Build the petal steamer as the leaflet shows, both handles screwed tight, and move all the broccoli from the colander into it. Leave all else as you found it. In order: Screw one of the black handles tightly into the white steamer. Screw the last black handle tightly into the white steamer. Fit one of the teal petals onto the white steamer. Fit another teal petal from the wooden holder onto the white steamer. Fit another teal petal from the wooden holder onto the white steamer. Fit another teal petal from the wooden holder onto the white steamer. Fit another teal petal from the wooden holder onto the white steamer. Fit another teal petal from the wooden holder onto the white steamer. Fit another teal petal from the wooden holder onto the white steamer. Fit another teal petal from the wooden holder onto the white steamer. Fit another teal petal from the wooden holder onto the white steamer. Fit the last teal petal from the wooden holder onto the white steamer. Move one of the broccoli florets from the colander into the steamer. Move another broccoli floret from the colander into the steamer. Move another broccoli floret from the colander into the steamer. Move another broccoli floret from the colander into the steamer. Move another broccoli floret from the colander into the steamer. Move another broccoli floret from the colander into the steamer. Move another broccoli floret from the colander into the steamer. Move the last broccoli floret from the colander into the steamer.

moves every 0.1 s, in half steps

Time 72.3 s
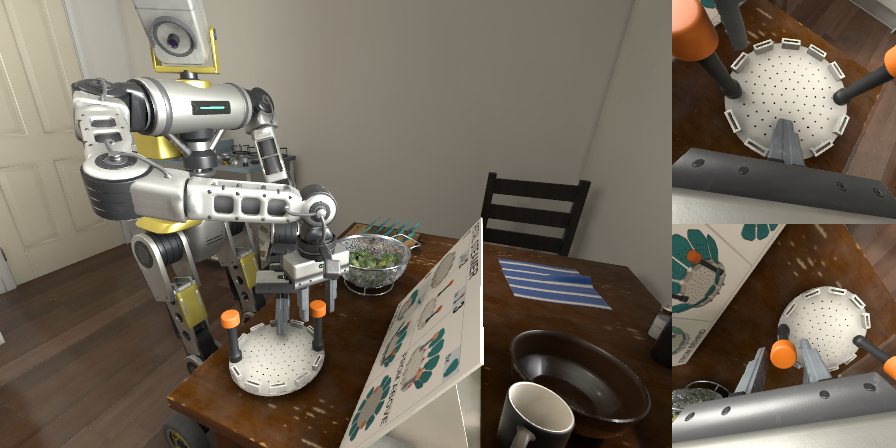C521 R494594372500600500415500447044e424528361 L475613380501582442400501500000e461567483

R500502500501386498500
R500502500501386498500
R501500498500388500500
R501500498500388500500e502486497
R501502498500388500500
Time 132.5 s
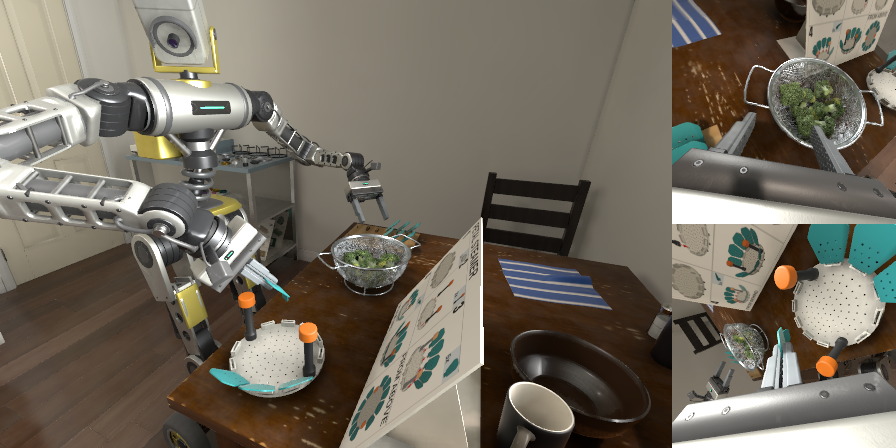C521 R471578369553576536437565456001e372520346 L535584474533569436413497451076e472547565

R419568438500522500500 L563550613506430502500e445528507
R416574456500520503500 L562554612506430502500e448542489
R424568469500518503500 L554550599506438502500e458544477
R442552478500512500500 L539540576505452504500
R462534487500508500500 L523526547503470502500
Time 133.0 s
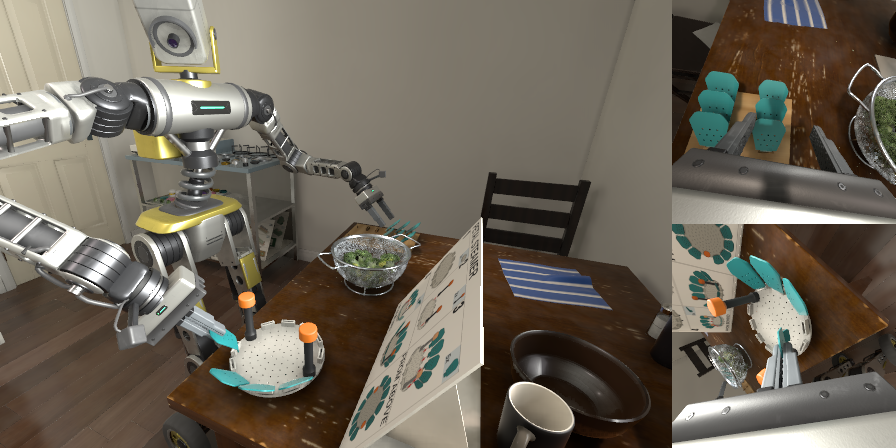C521 R451595358558577527430564468001e358515349 L550596501560573467453499412076e460555564

R484516495 L510514520502486501500
hold
hold
hold
hold
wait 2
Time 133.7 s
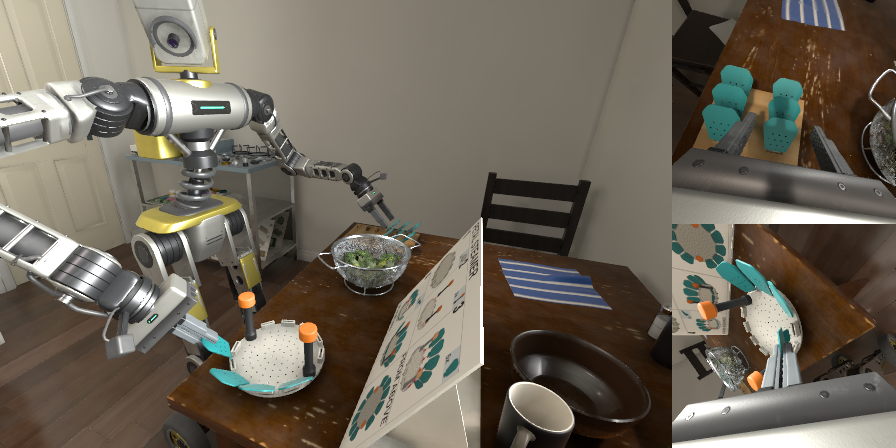C521 R449597357559577526430564469001e357515350 L551598503562573471458500409076e459557562

hold
R502510501 L505520496501500498500
R503520500498498499500 L509540494
R501522498 L511546495
R500516500 L510540497498498499500
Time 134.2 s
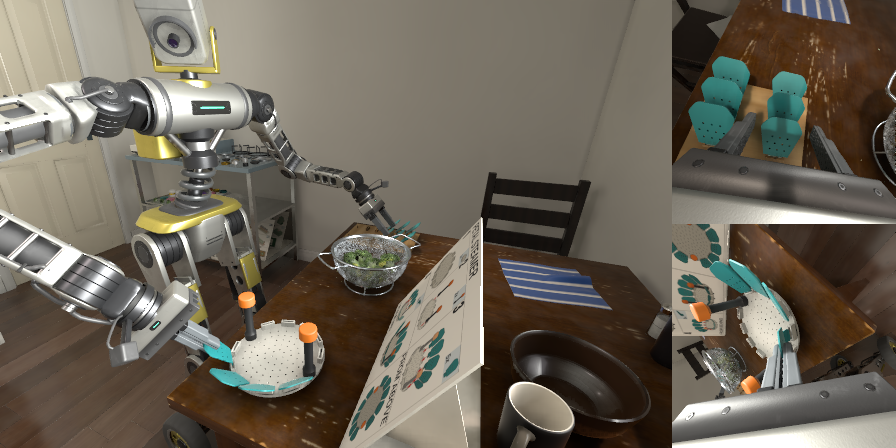C521 R450601357559577526430564468001e358517349 L553606502562573472458500409076e460559559

R502510501 L506526499
R502506501
R504502501 L500500500
R503502502
R502504501
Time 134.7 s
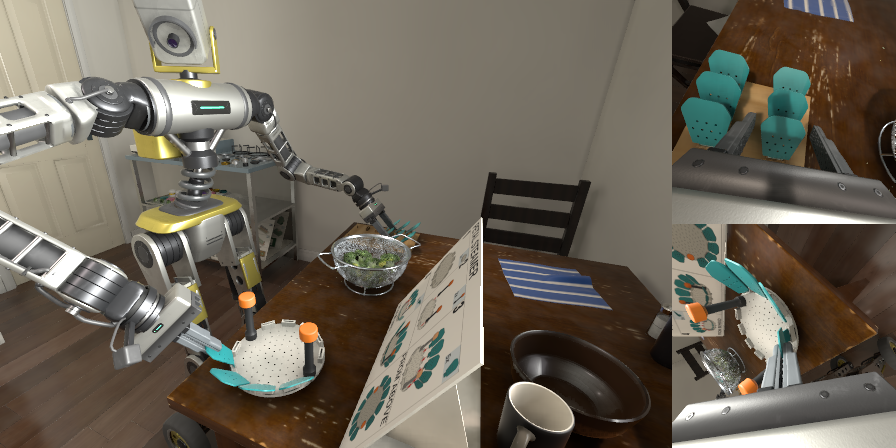C521 R450602357559577526430564468001e359518349 L553608502563572472459500409076e459560558

R500506500
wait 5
L502500501
hold
hold
hold
L500500500500500500476
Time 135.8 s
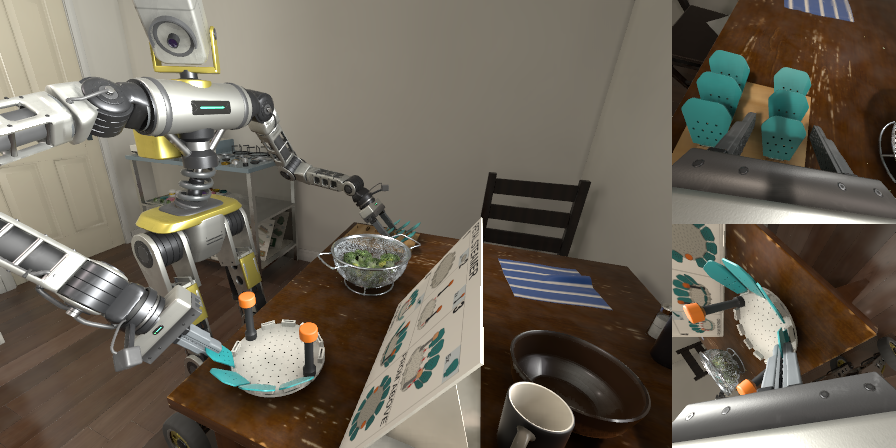C521 R450603357559577526430564468001e359519349 L554608502563572472459500409076e459560558

hold
hold
hold
R503504500500498500500 L500492500
R504510498501494498500 L502478501
R507512490501486498500 L499460494500504500500
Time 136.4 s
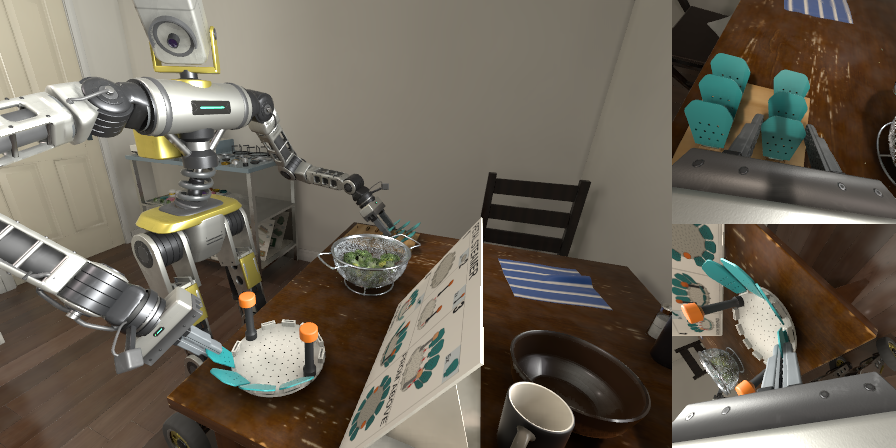C521 R450603357558577527430564467001e360520349 L554607502563572472459500409057e460560558

R510508480500474500500 L493444485500510500500
R514502473499464502500 L480436463500522500500
R517502470500460500500 L462438433498536499500
R522502469498460499500e555526496 L449442413496548499500
R524502471497460500500 L446446408496552499500
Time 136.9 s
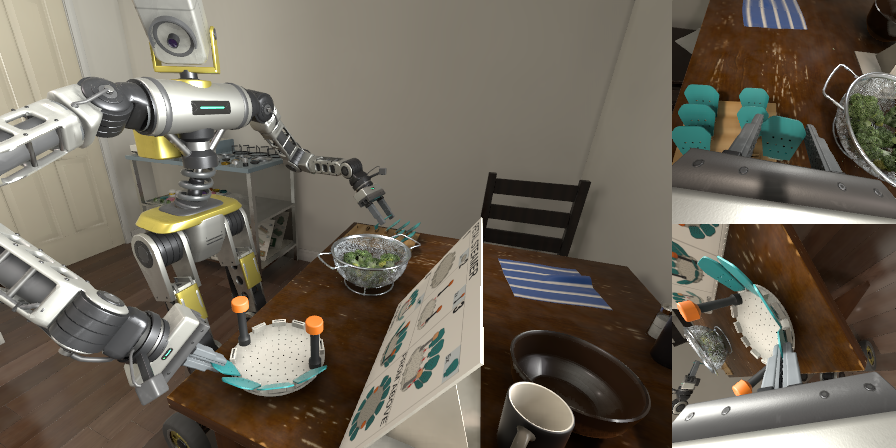C521 R454604351547576545445565448001e370527349 L546590489554572456437499422057e465552564

R524502473497464500500 L452456420496546499500
R524502478498470499500 L462468437497536500500
R516502485497480498500 L476480462497522500500
L490492483498510499500
R501500498497498500500 L498498496
